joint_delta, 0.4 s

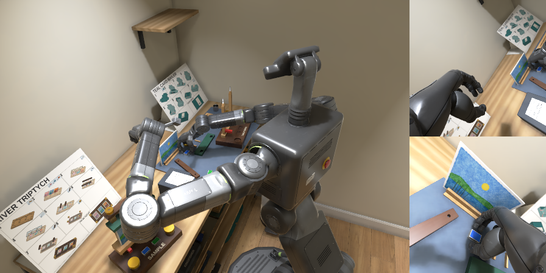R joints 63 11 -76 60 42 -51 35, 613 -11 867, 0 0 -100, 94 34 0, 31, tips 15 24 124, 24 70 126, 6 70 125, -10 40 66, -21 39 60. L joints 109 78 -94 124 69 -58 42, 457 292 1175, 26 -5 -97, -94 20 -26, 24, tips 15 -27 124, 24 -66 125, 6 -66 125, -10 -41 66, -22 -40 59. Torso joints 375. Base. Camera -373 719 1860, 60 -53 -59, -70 -71 -7

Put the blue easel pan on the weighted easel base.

R500500500502499499501479t500511500i500489500m500489500r500500499l500500500 L500500500500500500500499t500500500i500501500m500501500r500500500l500500500 B500500500
